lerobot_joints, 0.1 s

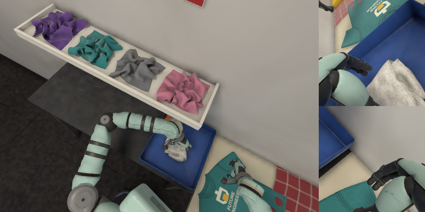R joints 114 99 -76 124 107 -85 81, 531 -284 957, 0 0 -100, 100 -1 0, 43, tips 12 11 105, 17 67 105, 3 67 105. L joints 109 46 -70 95 121 -77 17, 534 -25 889, -3 12 -99, -20 97 12, 81, tips 12 9 104, 18 -88 105, 3 -89 105. Torso joints 101. Base. Camera 246 61 1776, 45 12 -89, 46 -88 12
{"right_j1.pos": 114.5, "right_j2.pos": 98.8, "right_j3.pos": -75.5, "right_j4.pos": 124.0, "right_j5.pos": 107.3, "right_j6.pos": -84.6, "right_j7.pos": 80.7, "right_grip.pos": 53, "right_thumb_x.pos": 12.3, "right_thumb_y.pos": 11.4, "right_thumb_z.pos": 104.6, "right_index_x.pos": 17.4, "right_index_y.pos": 66.6, "right_index_z.pos": 105.1, "right_middle_x.pos": 3.2, "right_middle_y.pos": 66.8, "right_middle_z.pos": 105.3, "left_j1.pos": 109.2, "left_j2.pos": 45.8, "left_j3.pos": -69.5, "left_j4.pos": 95.4, "left_j5.pos": 121.4, "left_j6.pos": -76.5, "left_j7.pos": 16.8, "left_grip.pos": 100, "left_thumb_x.pos": 12.5, "left_thumb_y.pos": 9.4, "left_thumb_z.pos": 103.6, "left_index_x.pos": 18.1, "left_index_y.pos": -87.6, "left_index_z.pos": 104.8, "left_middle_x.pos": 3.2, "left_middle_y.pos": -88.7, "left_middle_z.pos": 105.4, "t1.pos": 101.5, "forward.pos": 0.0, "left.pos": 0.0, "turn_left.pos": 0.0}

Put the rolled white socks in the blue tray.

{"right_j1.pos": 114.5, "right_j2.pos": 98.9, "right_j3.pos": -75.5, "right_j4.pos": 124.1, "right_j5.pos": 107.4, "right_j6.pos": -84.7, "right_j7.pos": 80.7, "right_grip.pos": 53, "right_thumb_x.pos": 12.4, "right_thumb_y.pos": 11.2, "right_thumb_z.pos": 104.6, "right_index_x.pos": 17.4, "right_index_y.pos": 66.1, "right_index_z.pos": 105.1, "right_middle_x.pos": 3.2, "right_middle_y.pos": 66.1, "right_middle_z.pos": 104.8, "left_j1.pos": 105.1, "left_j2.pos": 42.4, "left_j3.pos": -67.9, "left_j4.pos": 91.4, "left_j5.pos": 118.3, "left_j6.pos": -71.9, "left_j7.pos": 9.3, "left_grip.pos": 100, "left_thumb_x.pos": 12.5, "left_thumb_y.pos": 10.0, "left_thumb_z.pos": 103.7, "left_index_x.pos": 18.0, "left_index_y.pos": -88.2, "left_index_z.pos": 104.8, "left_middle_x.pos": 3.2, "left_middle_y.pos": -89.3, "left_middle_z.pos": 105.4, "t1.pos": 101.6, "forward.pos": 0.1, "left.pos": -0.2, "turn_left.pos": 0.0}
